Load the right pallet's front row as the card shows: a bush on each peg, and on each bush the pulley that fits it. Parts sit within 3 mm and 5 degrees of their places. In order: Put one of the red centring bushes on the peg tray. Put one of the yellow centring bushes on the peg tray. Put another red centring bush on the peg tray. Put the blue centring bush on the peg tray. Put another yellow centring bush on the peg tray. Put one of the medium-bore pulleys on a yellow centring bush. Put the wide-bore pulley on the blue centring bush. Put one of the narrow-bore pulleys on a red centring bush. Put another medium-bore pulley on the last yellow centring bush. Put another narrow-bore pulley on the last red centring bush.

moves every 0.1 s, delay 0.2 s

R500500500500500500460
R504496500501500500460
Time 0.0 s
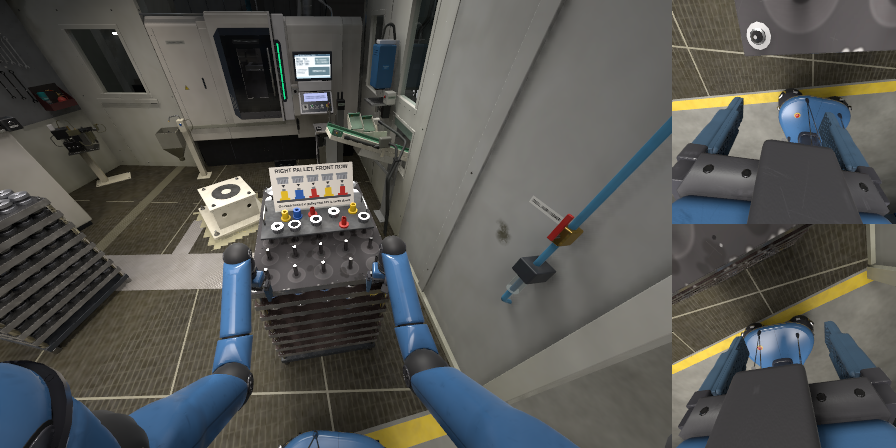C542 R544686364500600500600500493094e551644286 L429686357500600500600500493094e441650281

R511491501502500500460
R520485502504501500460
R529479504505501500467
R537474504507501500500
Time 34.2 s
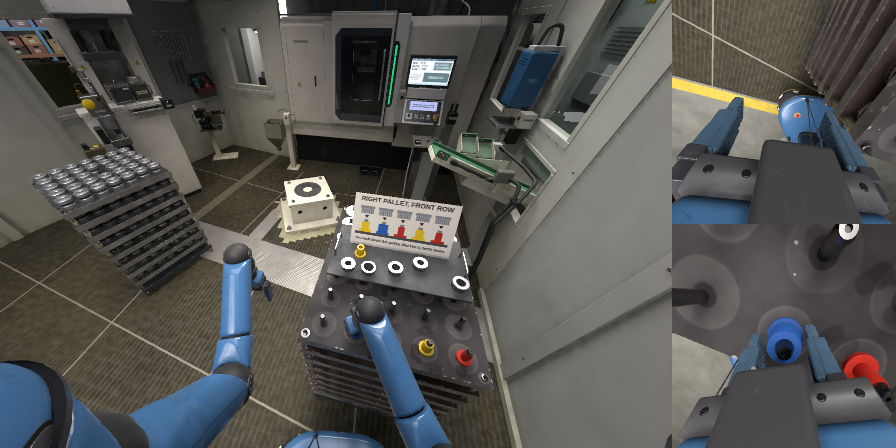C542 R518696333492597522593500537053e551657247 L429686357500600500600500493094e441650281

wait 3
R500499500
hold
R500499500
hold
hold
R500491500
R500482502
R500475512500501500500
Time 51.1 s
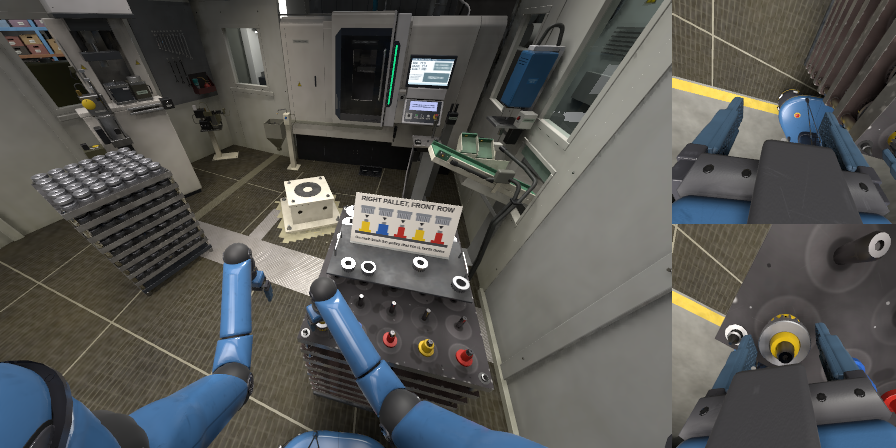C542 R489696339495600509586500552073e535650268 L429686357500600500600500493094e441650281

R507473508501501501500
R514468515501502501500
R522465524501502501500
R527465529501502500500
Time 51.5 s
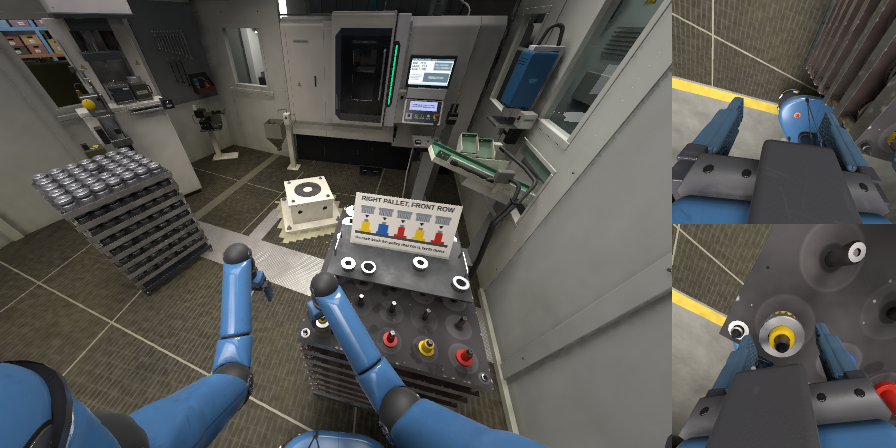C542 R491688342494599510586500551073e535649271 L429686357500600500600500493094e442650281

R531468533502503500500
R534473534502503500500
R536477535502503500500
R536481537502503500500
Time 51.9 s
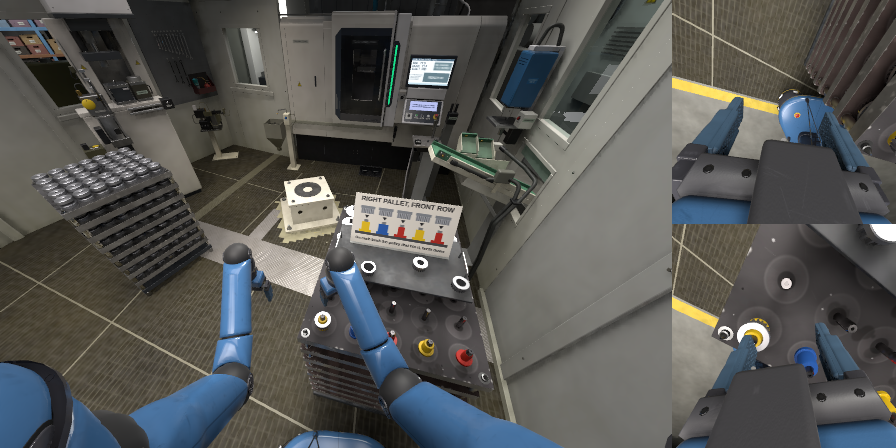C542 R504673355494599512588499548073e537645281 L429686357500600500600500493094e441650281

R537488538502503500500
R538496538502503501500
R535502535501503501500
R529505529501502501500
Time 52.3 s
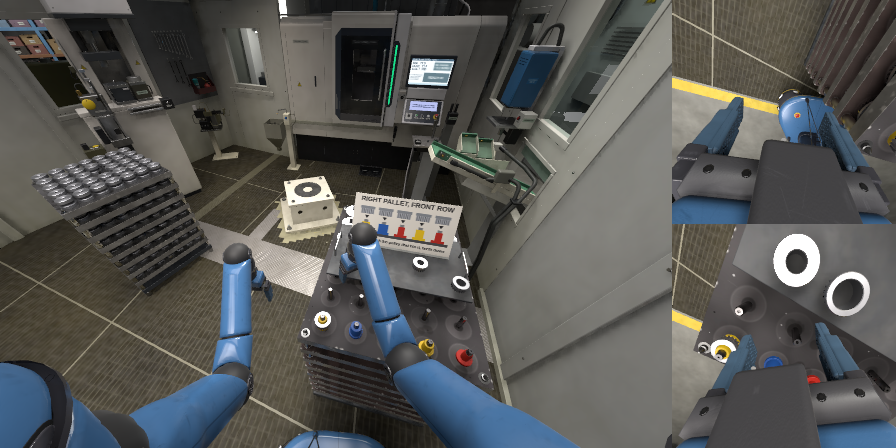C542 R520667371494599515590499544073e542639292 L429686357500600500600500493094e441650281

R521506522502502501500
R513504514
R506501507
hold
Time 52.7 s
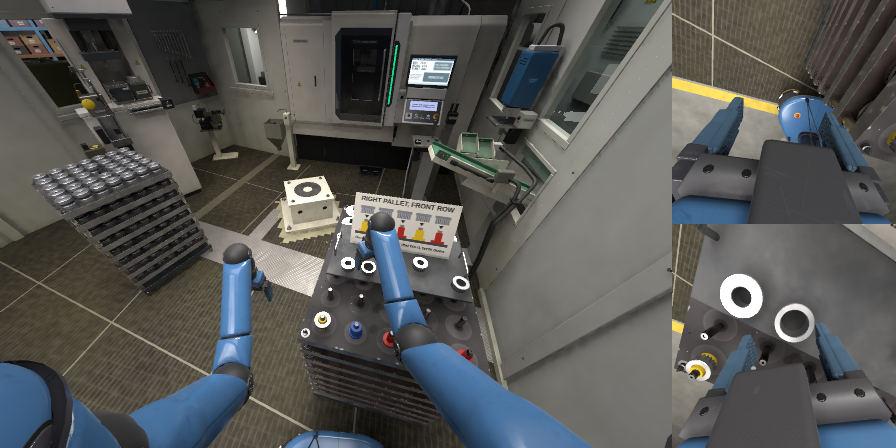C542 R531669382493598516591500541073e546635297 L428686357500600500600500493094e441650281

R500500499
hold
R500502500
R500510500
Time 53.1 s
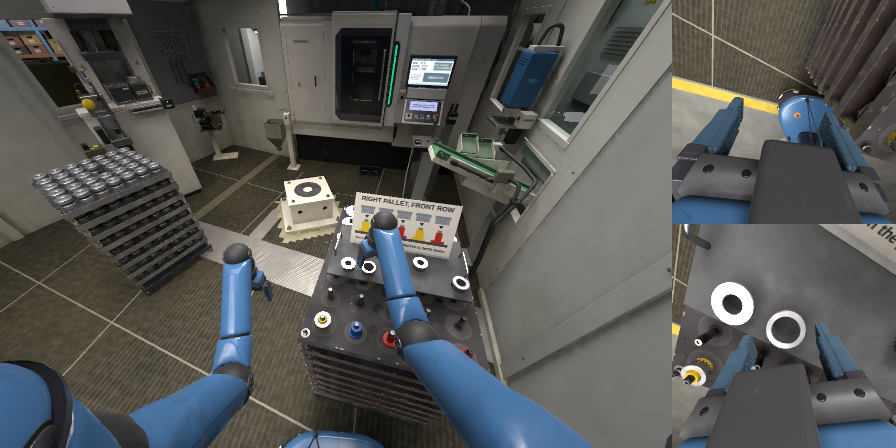C542 R532669384493598517591500541073e547635298 L429686357500600500600500493094e441650281

R500520500
R500524499
R500522499500500500471
R500515500
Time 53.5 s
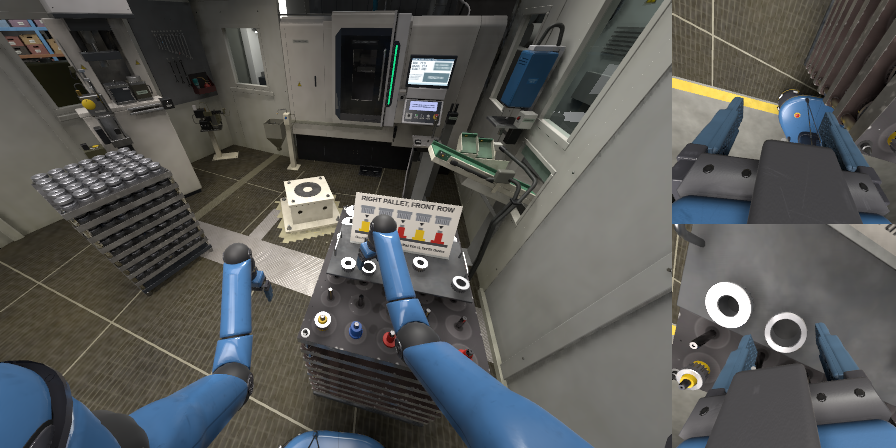C542 R532674384493598517591500541073e547635297 L429686357500600500600500493094e441650281

R500507500
hold
hold
hold
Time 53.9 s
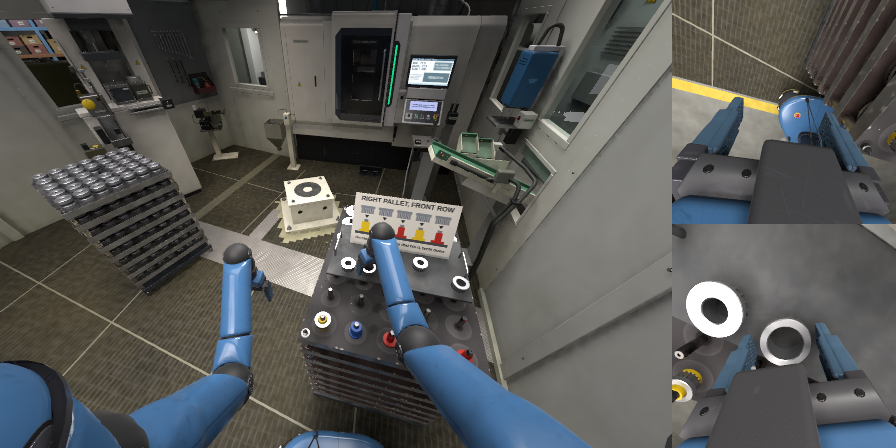C542 R532681384493598517591500541071e547636296 L429686357500600500600500493094e441650281

hold
hold
R499496496
R498492490
R495490480500501500500
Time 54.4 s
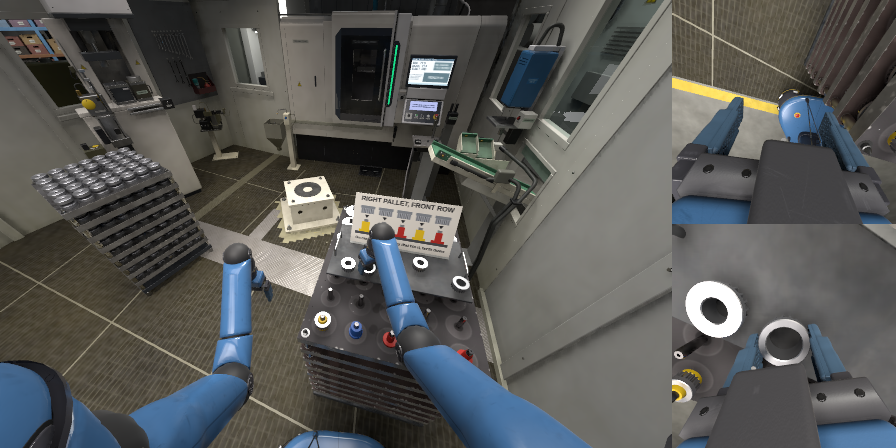C542 R532680384493598517591500541056e547637295 L429686357500600500600500493094e441650281

R491490471
R488491461
R487493455499501500500
R487497451
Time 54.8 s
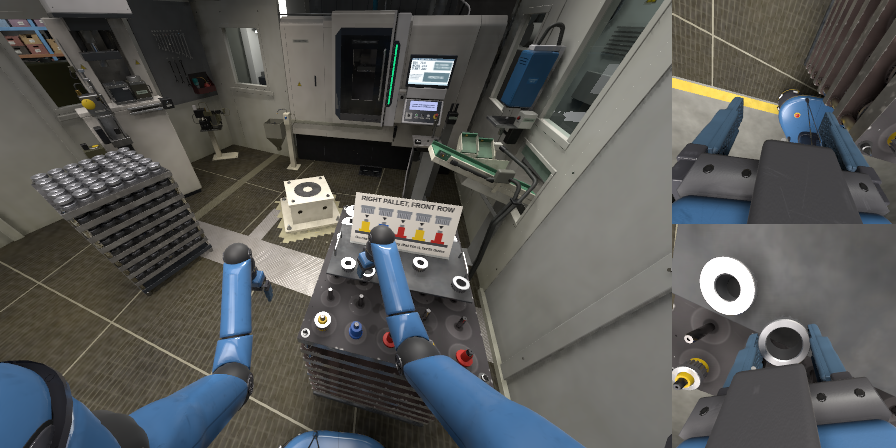C542 R530677376493598517592500540056e546641290 L429686357500600500600500493094e441650281

R486501450499501500500
R486504451500501500500
R486506453500501500500
R488508458499501500500
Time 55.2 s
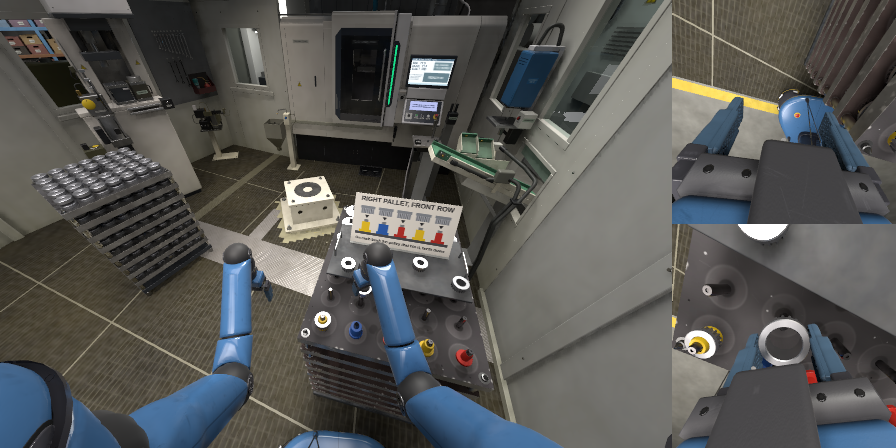C542 R524675355493598517592500538056e546650274 L429686357500600500600500493094e441650281

R490509465499501500500
R493508475
R495506483
R498503491
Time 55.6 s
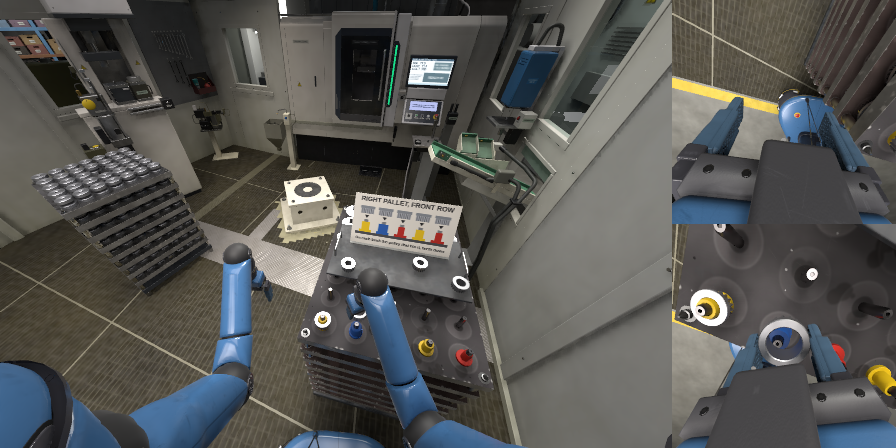C542 R519679336494598517593499537056e548656257 L429686357500600500600500493094e441650282

hold
R500500500
hold
hold
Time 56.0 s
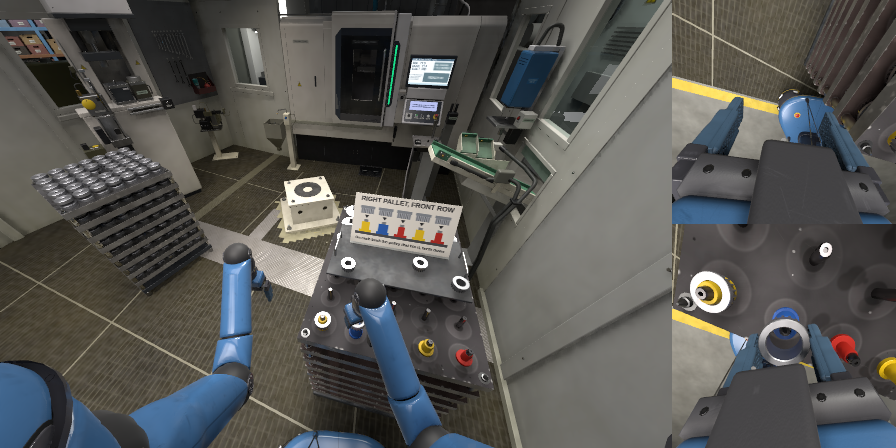C542 R518680332494598517593500537056e548656255 L429686357500600500600500493094e441650281

hold
R500506500
R500514500
R500519499
R500520499
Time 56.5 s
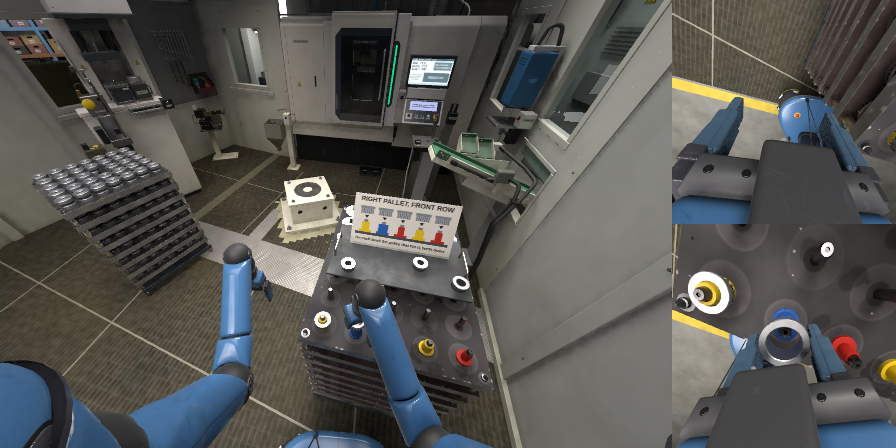C542 R518683333494598517593500537056e548656254 L429686357500600500600500493094e441650281

R500521500
R500520500
R501518499
R500514499500501500517
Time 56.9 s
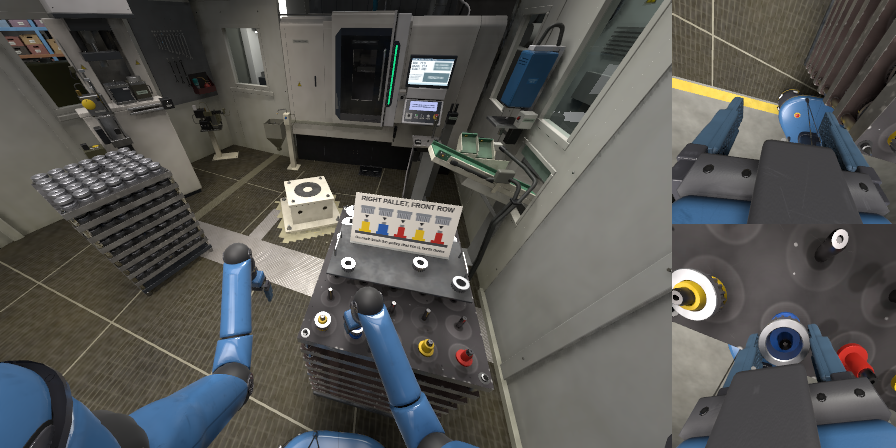C542 R518692333494598517593500537056e549657252 L429686357500600500600500493094e441650281

R500507500
R500502500
hold
hold
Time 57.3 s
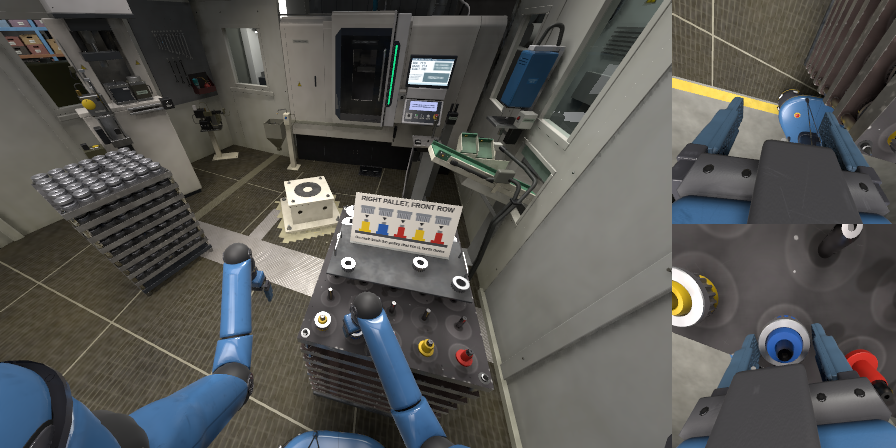C542 R518697332494598517593500536072e550657250 L429686357500600500600500493094e441650281

hold
R500492500
R500483502
R499477510
R498475520501501500500
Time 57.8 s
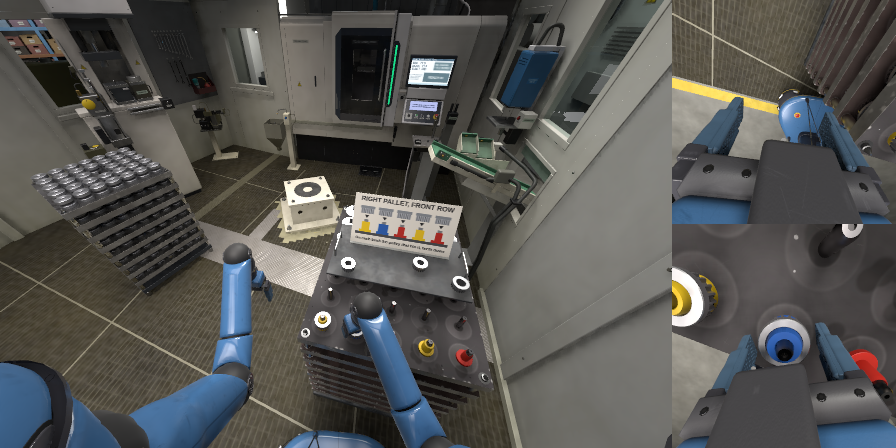C542 R518696332494598517593500536073e550657250 L429686357500600500600500493094e441650281

R496471530
R496468537501502499500
R496467540
R496468541501502499500
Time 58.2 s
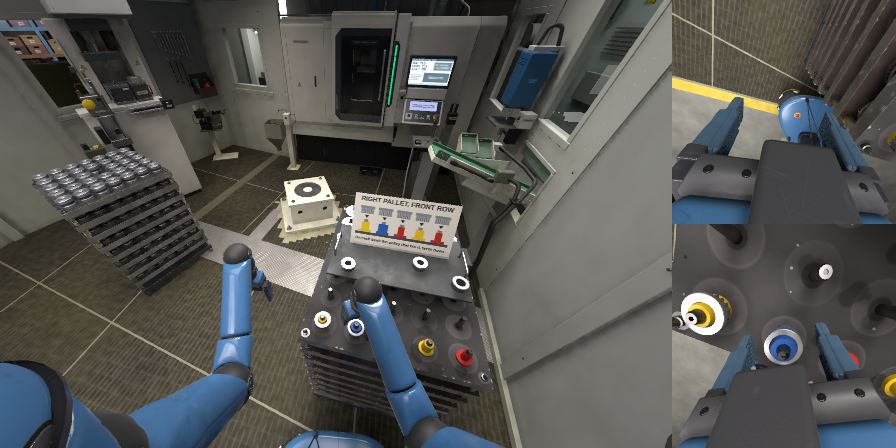C542 R517684341494598518594499535073e547655260 L429686357500600500600500493094e441650282

R495471544501503499500
R495476546
R496485548501502501500
R496493548501502502500
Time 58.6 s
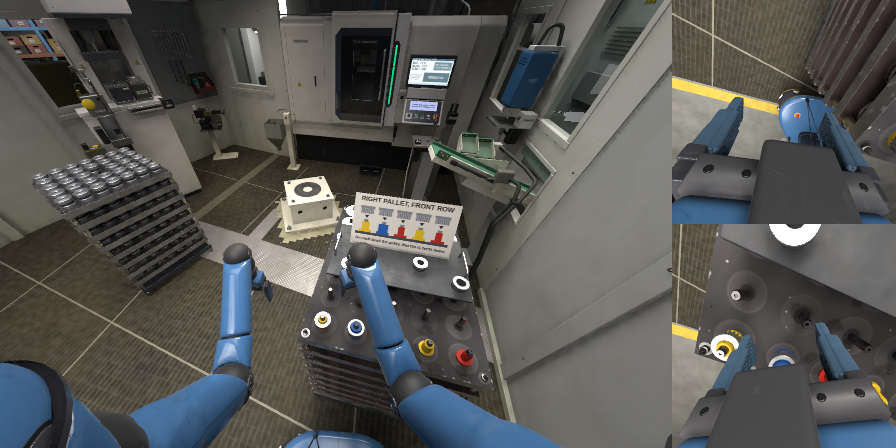C542 R515670362496598519595498531073e540644284 L429686357500600500600500493094e441650281

R497500544501502501500
R498505537501502501500
R499506527
R499504518
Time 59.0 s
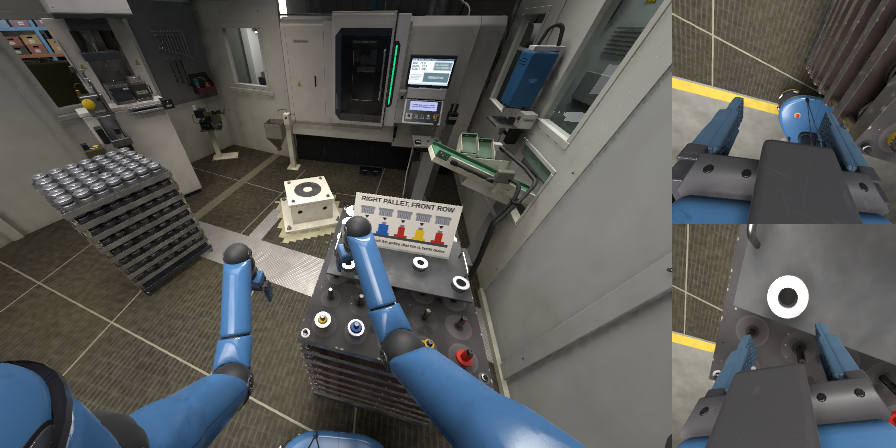C542 R513667379495598519596499529073e538635295 L429686357500600500600500493094e441650281

R499502509501500501500
hold
hold
hold
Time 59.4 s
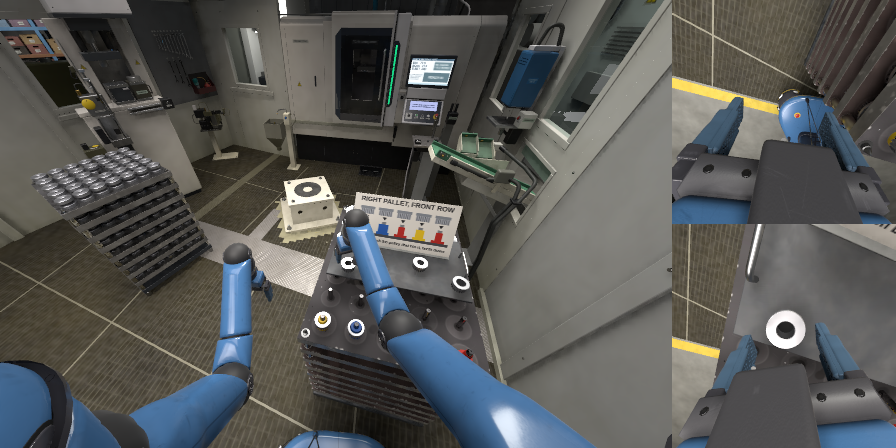C542 R513669388495598520596500528073e537629302 L429686357500600500600500493094e441650281

hold
hold
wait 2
R500510499
R500521499
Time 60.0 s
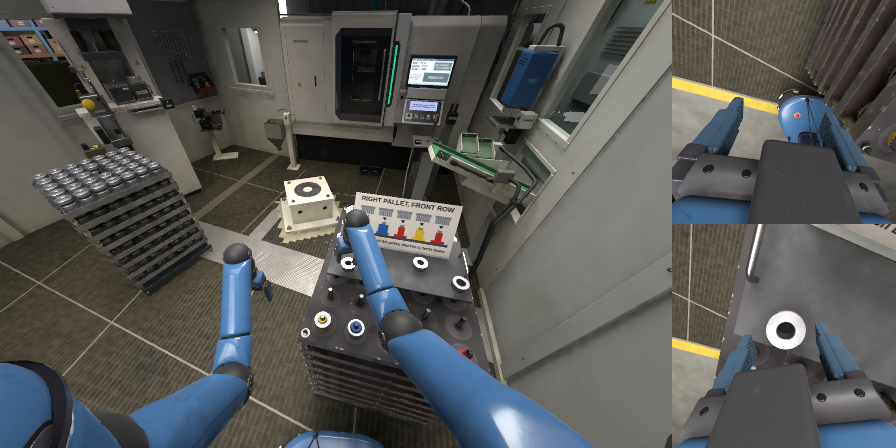C542 R513669388494598520596500528073e537629301 L429686357500600500600500493094e441650281

R500525500
R500522501500500500471
R500515500
R500507499
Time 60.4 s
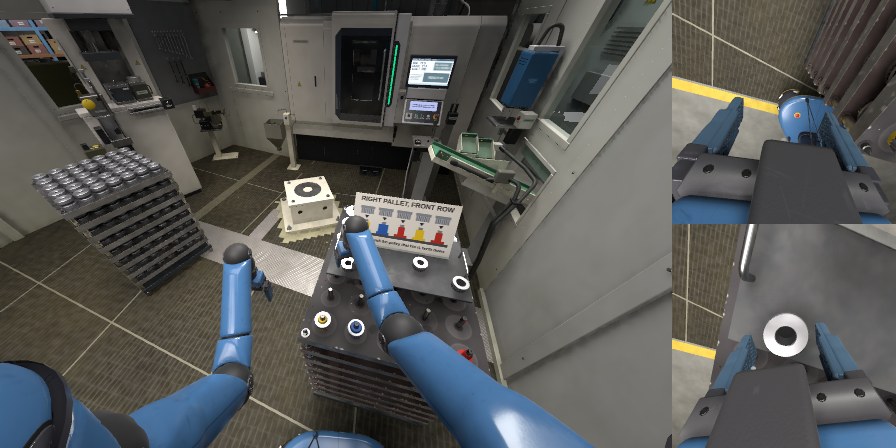C542 R513676389494598520596500528073e537630301 L429686357500600500600500493094e441650281

hold
hold
hold
R500500500
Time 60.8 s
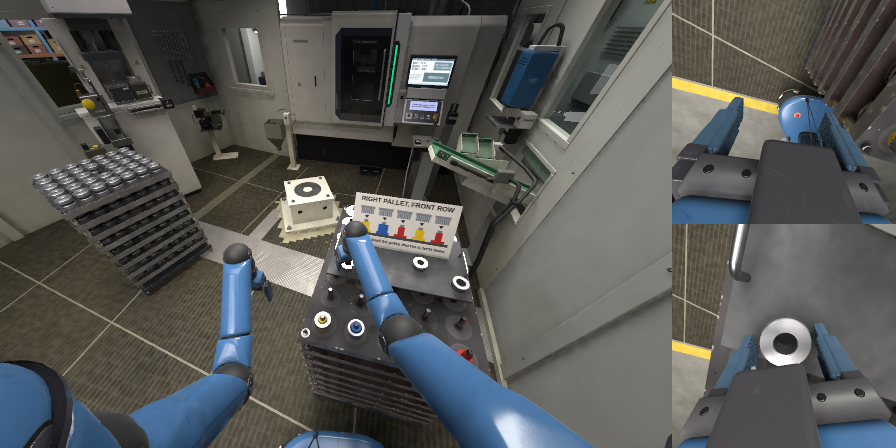C542 R513681388494598520596500528057e538631300 L429686357500600500600500493094e441650281

hold
hold
R502495496
R505491490500501500500
R511489479500502500500
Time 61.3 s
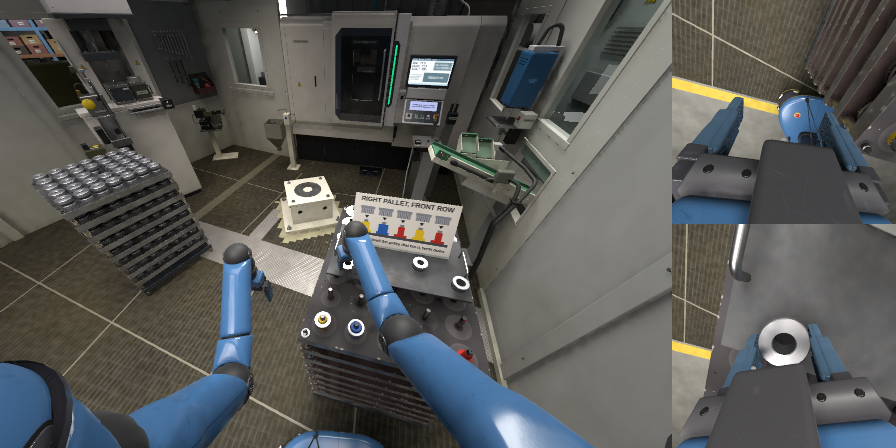C542 R513680388494598520596500528056e538631299 L429686357500600500600500493094e441650281

R517488469500503500500
R522490460500503500500
R525492454500503500500
R526495451500504500500
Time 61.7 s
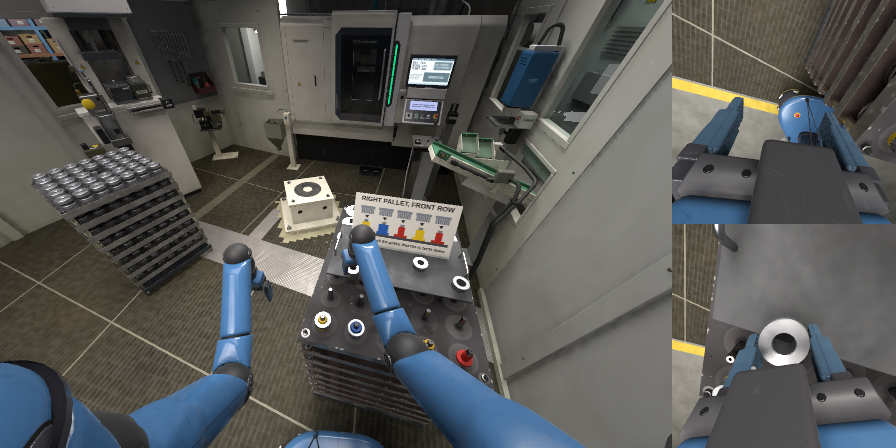C542 R520676375495598521597500524056e542641289 L429686357500600500600500493094e441650281

R526498451500504499500
R526502451499504499500
R526504451499504500500
R526505451499504500500
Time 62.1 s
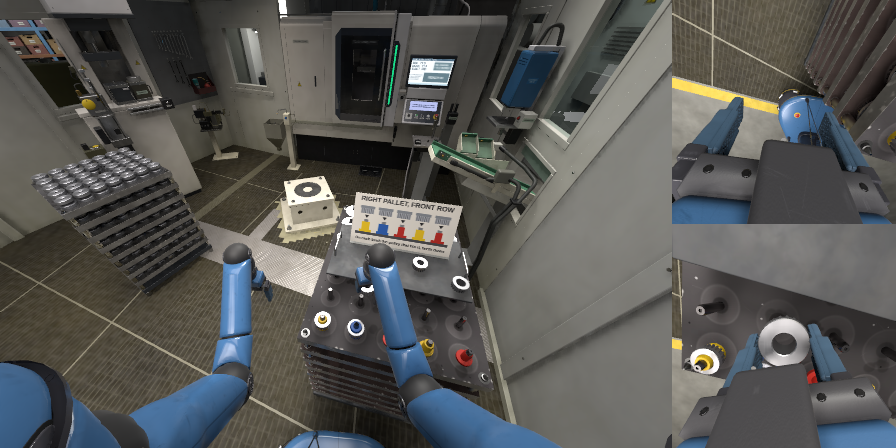C542 R529674357496598522598499520056e546649275 L428686357500600500600500493094e441650281

R526507452499504500500
R523509457499503500500
R520509464499503500500
R515508474
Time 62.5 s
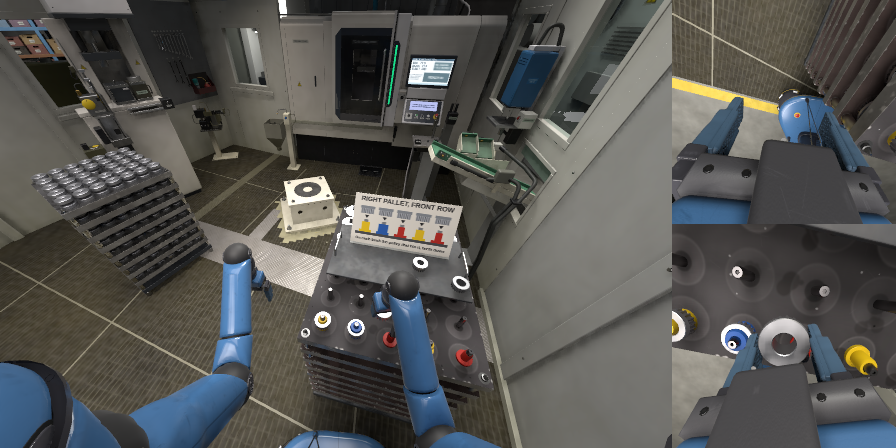C542 R541678334497598521599500513056e553657251 L428686357500600500600500493094e441650281

R509506483500501500500
R504503491
hold
hold
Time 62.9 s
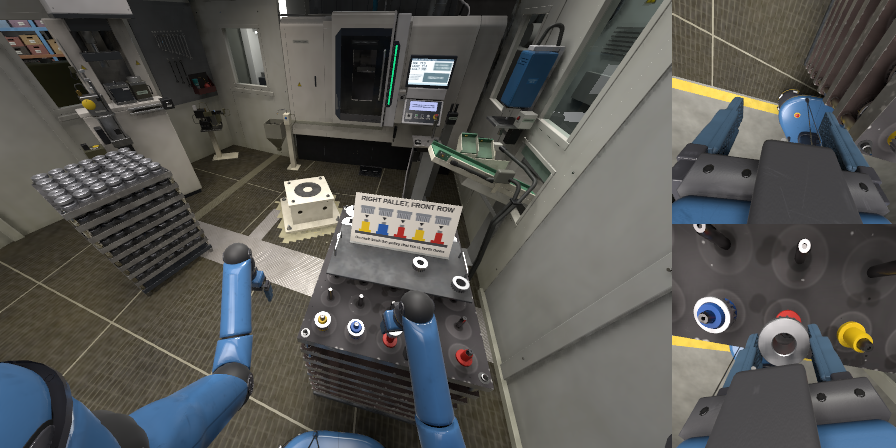C542 R546680325497598521599500511056e555658242 L429686357500600500600500493094e441650281

hold
R501507500
R501514500
R501518499
R500519499
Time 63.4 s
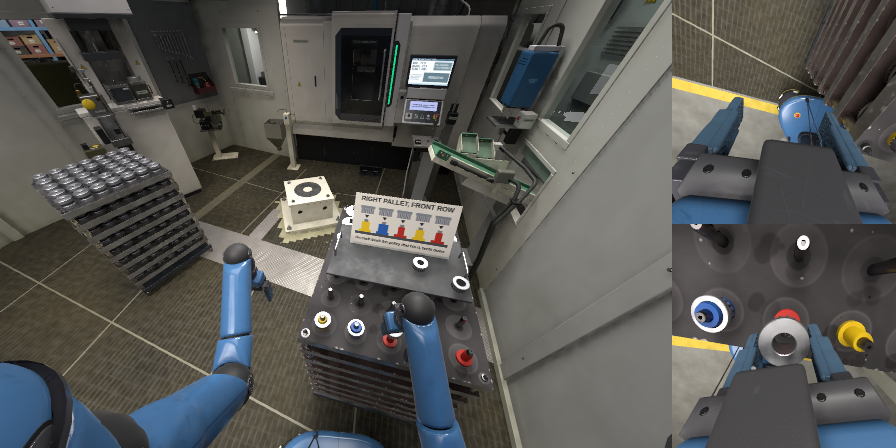C542 R546683325497598521599500511056e555658240 L429686357500600500600500493094e441650281

R500521500
R500521500
R500518499
R500514499500501500516
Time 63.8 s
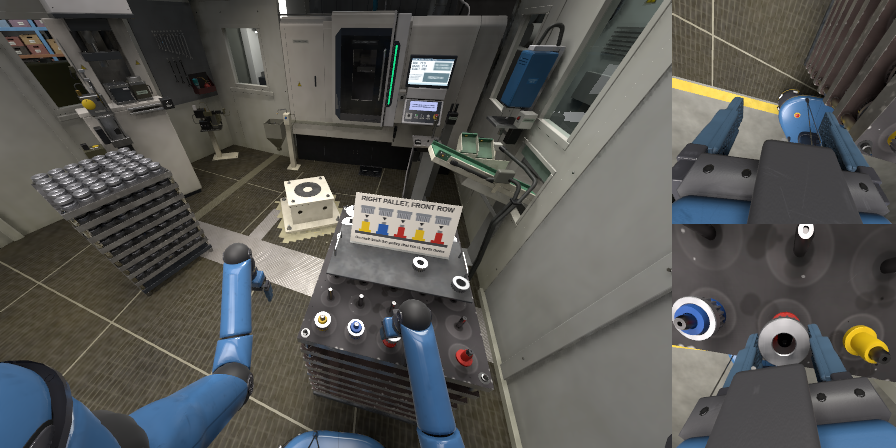C542 R546692325497598521599500511056e555658237 L429686357500600500600500493094e441650281

R500507500
hold
hold
hold
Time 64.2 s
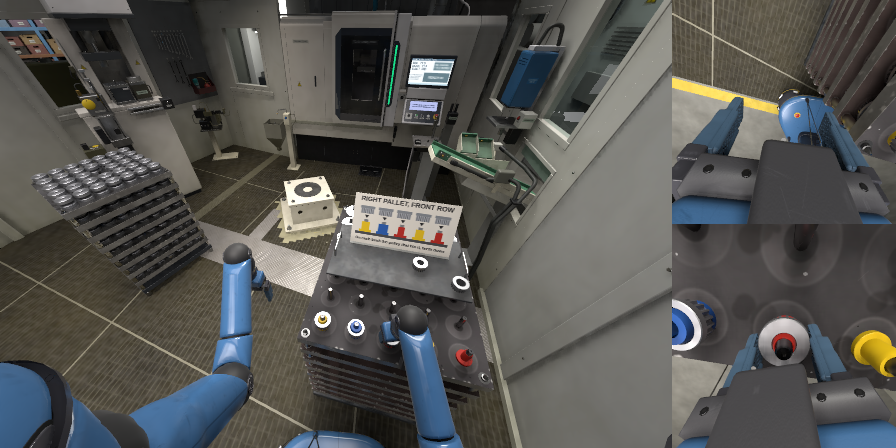C542 R546697326498598521599500510056e555658236 L429686357500600500600500493094e441650282

hold
hold
hold
R500492500
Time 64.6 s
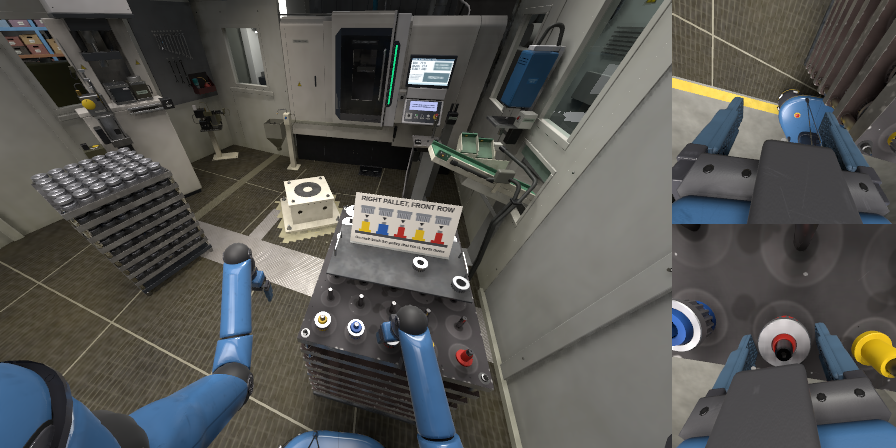C542 R546697325498598521599500510072e555658236 L429686357500600500600500493094e441650281

R501484501
R507477508501502500500
R514474516501504500500
R522472521501505500500
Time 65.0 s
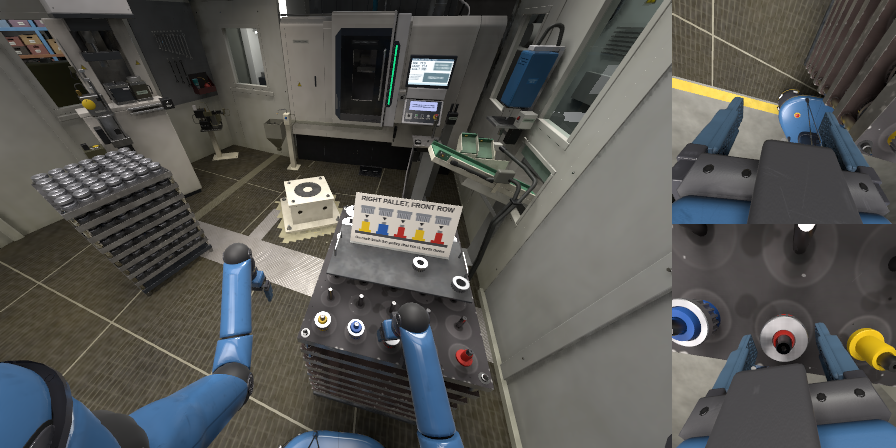C542 R547692326498598521599500510072e555658237 L429686357500600500600500493094e441650281

R530472525501506500500
R537474525502506499500
R540477524502506499500
R541480523501506499500
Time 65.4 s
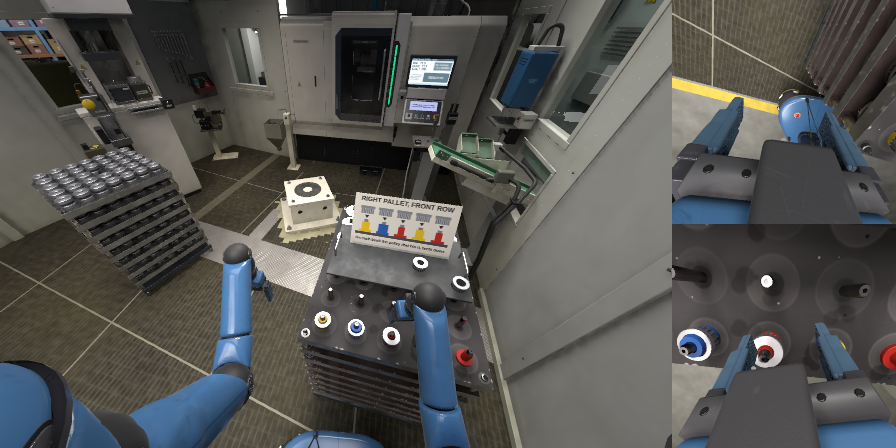C542 R560679337500597524600500501072e556657251 L429686357500600500600500493094e441650281

R543482524501506499500
R543484523501506499500
R544485523501506499500
R544487523500506499500
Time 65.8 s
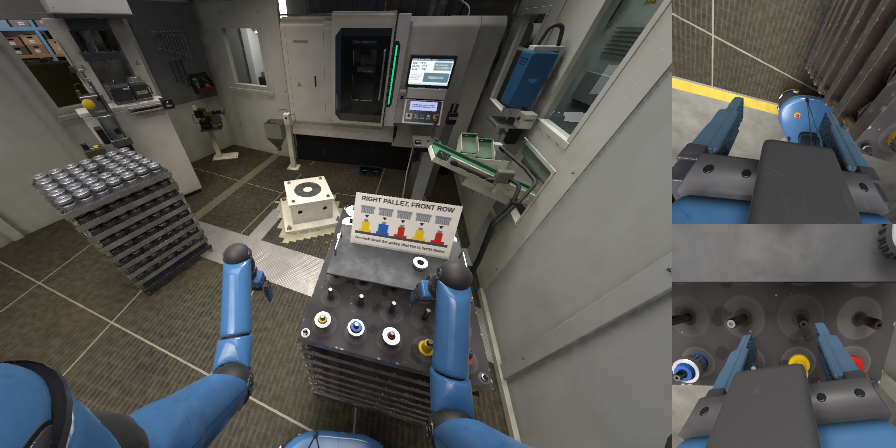C542 R579671347502597525600500492072e562654265 L429686357500600500600500493094e441650281

R545489522499505499500
R545494522499505500500
R543499522499506501500
R538504520498505501500
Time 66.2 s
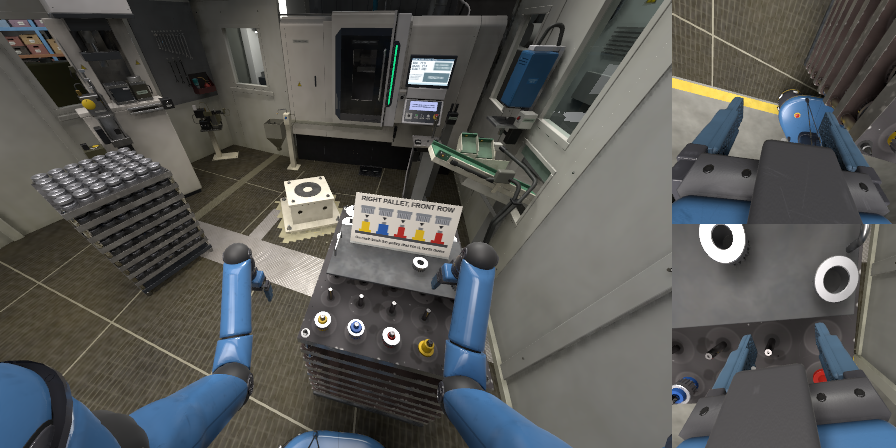C542 R596666356505597524599499485072e568649275 L429686357500600500600500493094e441650281

R532506517498504500500
R523506512499503500500
R515504508500503500500
R507502504
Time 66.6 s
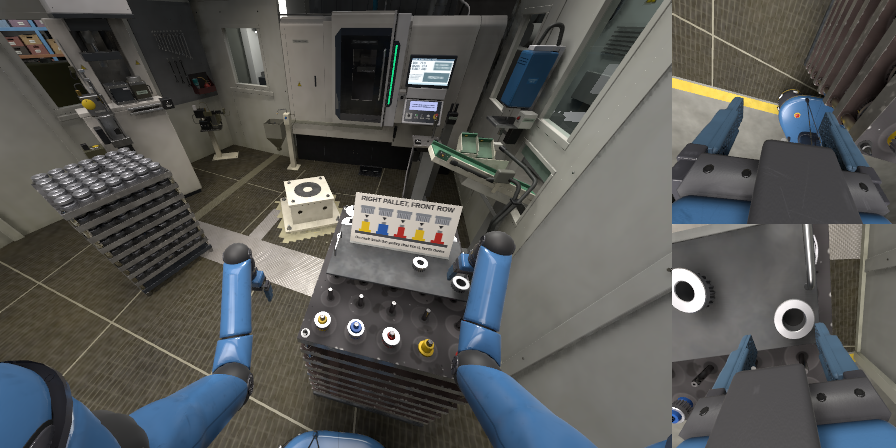C542 R612668364505598521598500478072e577642284 L428686357500600500600500493094e441650281

hold
hold
R500510500
R500520500
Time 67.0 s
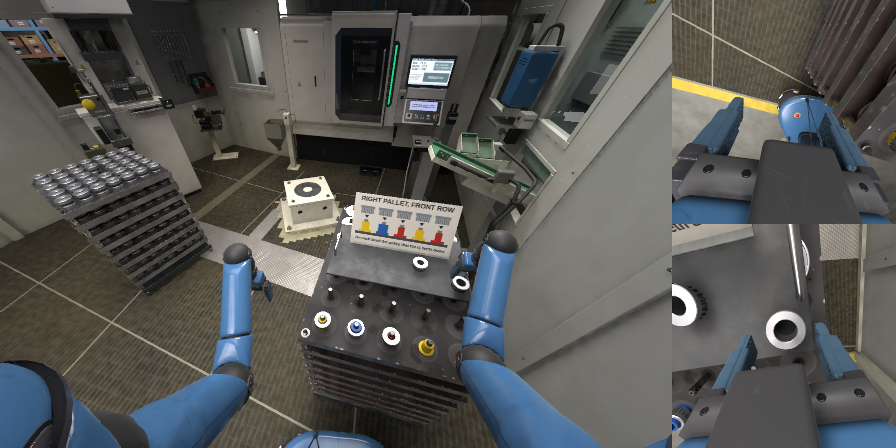C542 R615669366505598520597500476072e579640287 L429686357500600500600500493094e441650281

R500525500
R500522500500500500471
R500515500
R500506500
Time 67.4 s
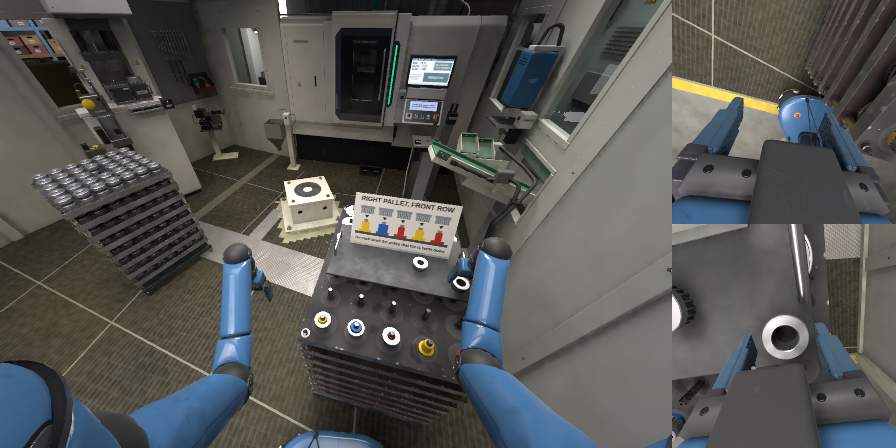C542 R615679366505598520597500476072e578641284 L428686357500600500600500493094e441650281

hold
R500500499
hold
hold
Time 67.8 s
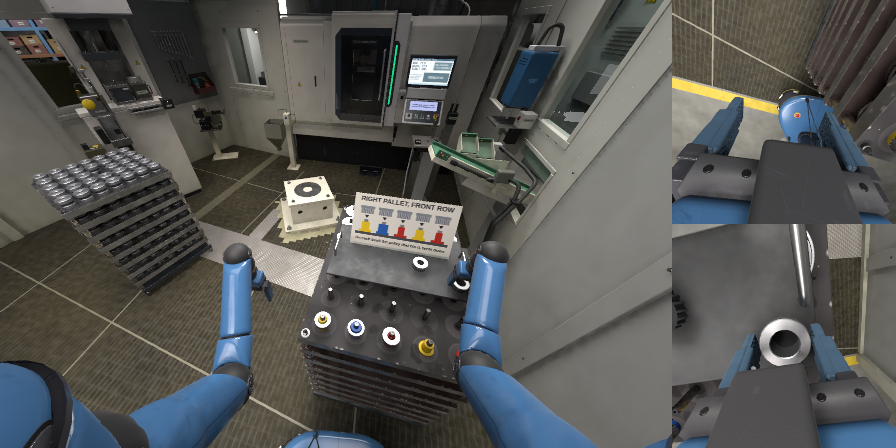C542 R615680366505598520597500476057e578642284 L429686357500600500600500493094e441650281

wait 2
R497496497
R494492493
R488489486
R482489478
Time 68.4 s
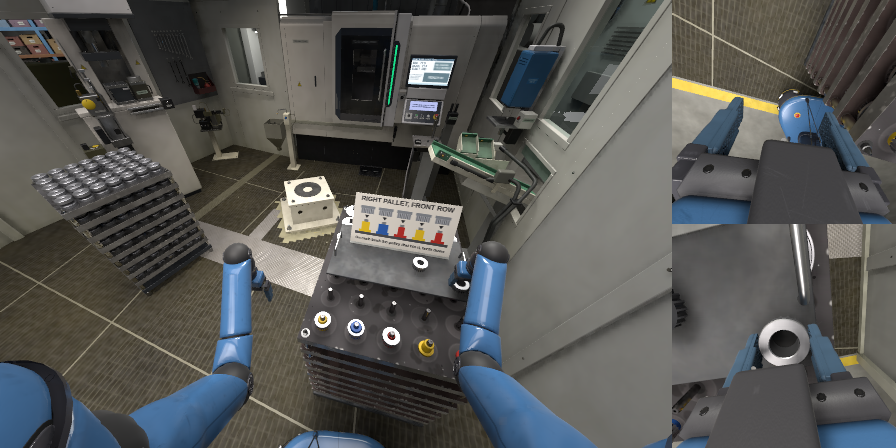C542 R615680365505598520597500476056e578642284 L428686357500600500600500493094e441650281

R475490471501500499500
R471491466
R469494463
R468498462
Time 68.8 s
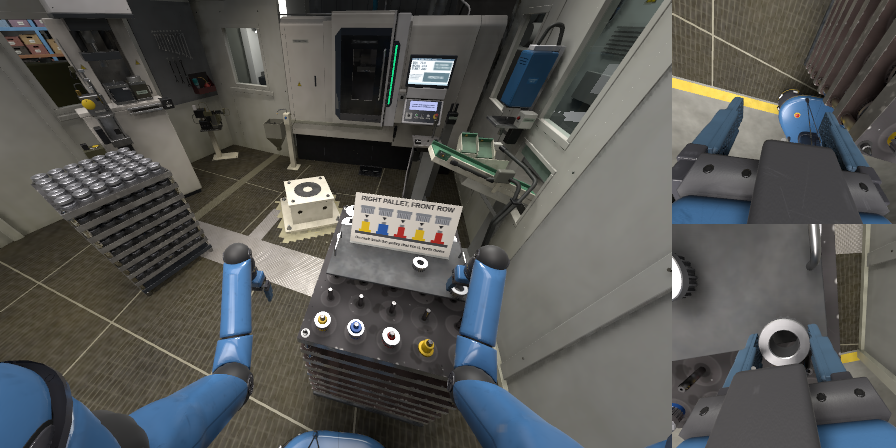C542 R605675354506597522597499476056e571649273 L428686357500600500600500493094e441650281

R468502462
R468505462
R468506462
R469507464
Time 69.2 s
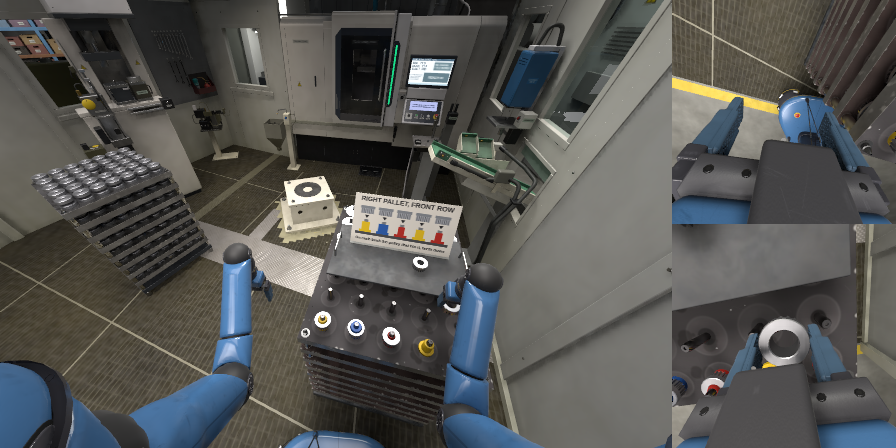C542 R593675340506597522597499476056e564654261 L429686357500600500600500493094e441650281

R473508468
R478508473499499501500
R484507481
R490505488499500501500
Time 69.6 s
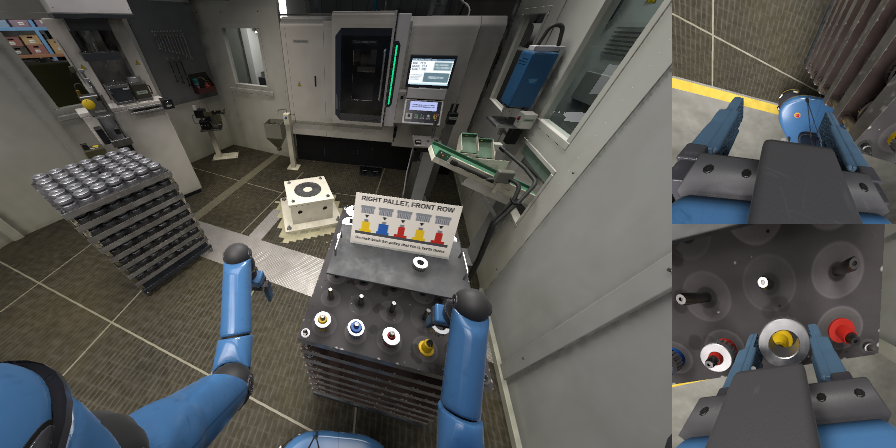C542 R580678325506597521597499476056e557658244 L429686357500600500600500493094e441650281

R495503494
hold
hold
hold
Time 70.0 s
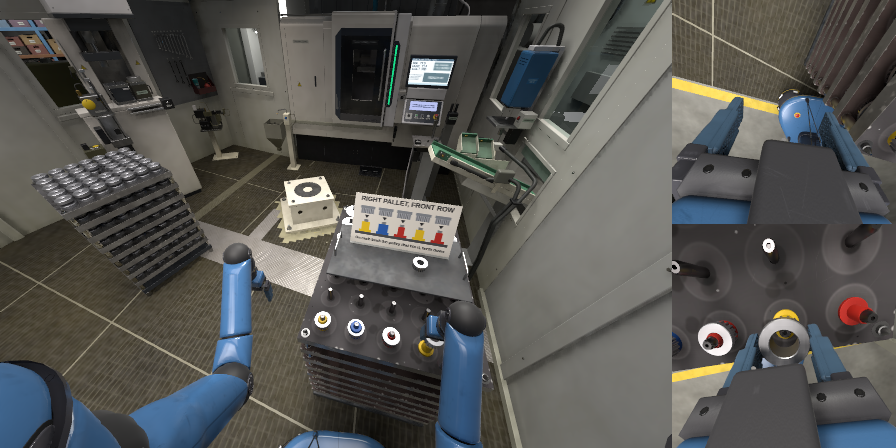C542 R575680319505598520597500476056e555658237 L429686357500600500600500493094e441650281

R500506499
R500514499
R500518499
R500520499
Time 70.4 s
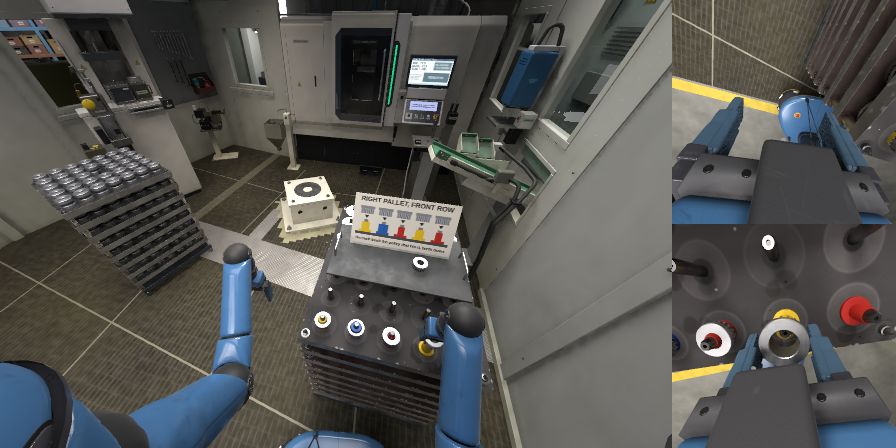C542 R575682318505598520597500476056e555658237 L429686357500600500600500493094e441650281

R500521500
R500521500
R500518499
R500514499500500500516
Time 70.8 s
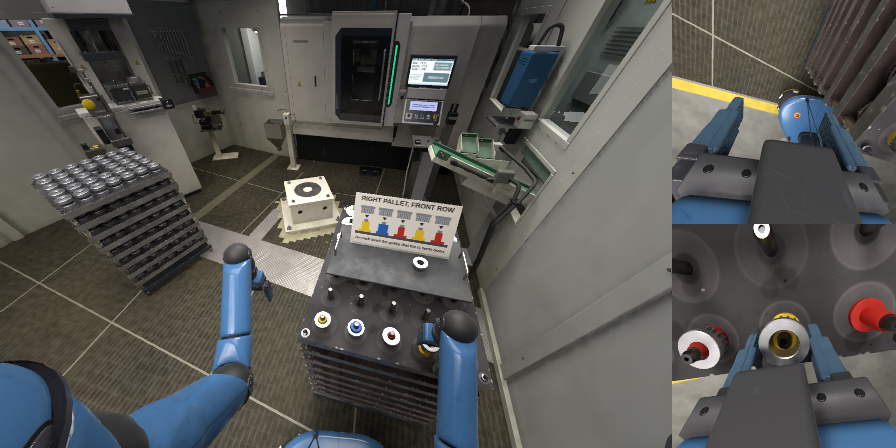C542 R575691319505598520597500476056e554658233 L429686357500600500600500493094e441650281

R500507500
hold
hold
hold
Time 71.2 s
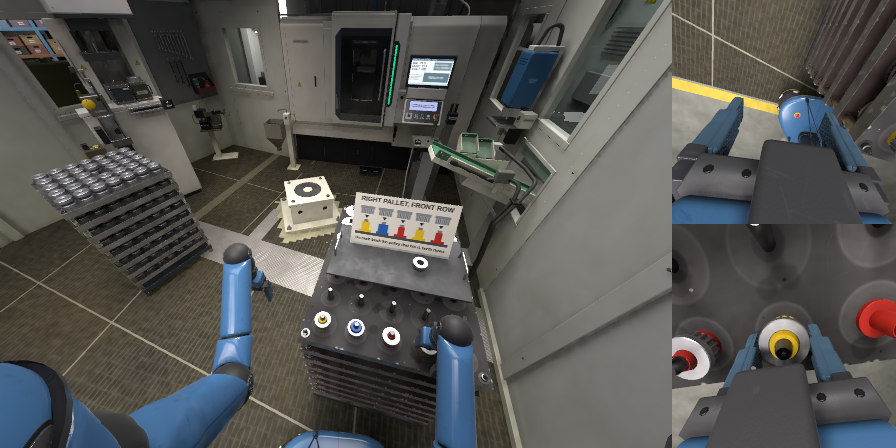C542 R575696319505598520597500476056e553658232 L429686357500600500600500493094e441650282

hold
hold
hold
R500492500
R500483502
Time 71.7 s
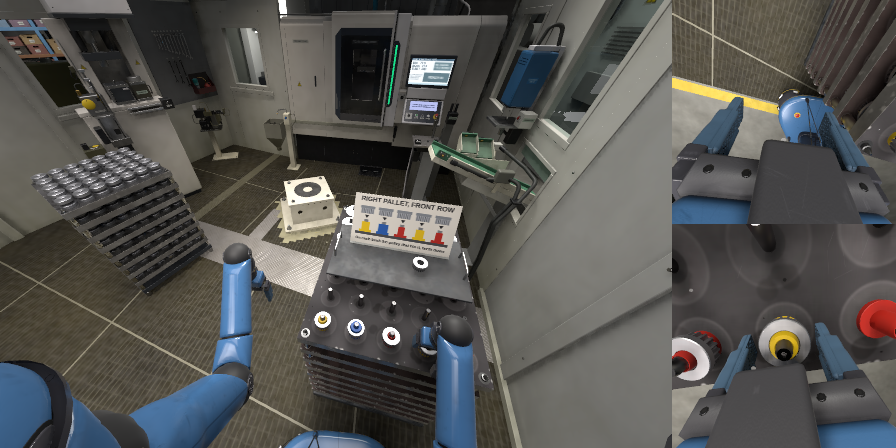C542 R575696318505598520597500476072e553658231 L429686357500600500600500493094e441650281

R501478512501500499500
R503476523
R504471534502500500500
R505469541502500500500
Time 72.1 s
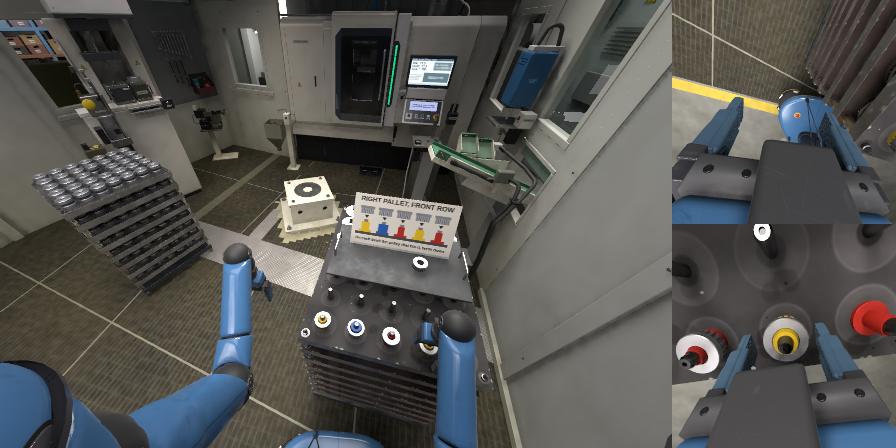C542 R575690321505598521597500476072e554658235 L429686357500600500600500493094e441650282

R505469543
R506470545501500500500
R506472546502500500500
R506475547
